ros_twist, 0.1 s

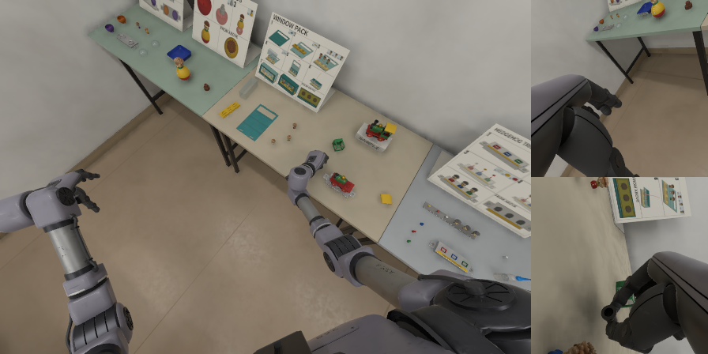R 489 -402 32, -15 -65 -75, 85 -47 23, 1, tips 14 34 124, 21 57 125, 5 44 68, -12 41 61, -27 38 55. L 592 425 250, 0 0 -100, -100 0 0, 96, tips 15 12 123, 26 -105 124, 5 -106 125, -16 -106 122, -40 -102 103. Base. Camera 212 -20 882, 34 -13 -93, -36 -93 0

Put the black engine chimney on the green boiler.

right_twist: {linear: {x: -0.051, y: -0.014, z: 0.193}, angular: {x: 0.63, y: -0.22, z: -0.32}}
right_gripper: {position: 0.000}
right_thumb: {thumb_x: 0.001, thumb_y: 0.010, thumb_z: -0.002}
right_index: {index_x: 0.000, index_y: 0.000, index_z: 0.000}
right_middle: {middle_x: 0.000, middle_y: 0.000, middle_z: 0.000}
right_ring: {ring_x: 0.000, ring_y: 0.000, ring_z: 0.000}
right_little: {little_x: -0.002, little_y: -0.001, little_z: -0.009}
left_twist: {linear: {x: 0.000, y: 0.000, z: 0.000}, angular: {x: 0.00, y: 0.00, z: 0.00}}
left_gripper: {position: 0.096}
left_thumb: {thumb_x: 0.000, thumb_y: 0.000, thumb_z: 0.000}
left_index: {index_x: 0.000, index_y: 0.000, index_z: 0.000}
left_middle: {middle_x: 0.000, middle_y: 0.000, middle_z: 0.000}
left_ring: {ring_x: 0.000, ring_y: 0.000, ring_z: 0.000}
left_little: {little_x: 0.000, little_y: 0.000, little_z: 0.000}
cmd_vel: {linear: {x: 0.000, y: 0.000}, angular: {z: 0.00}}
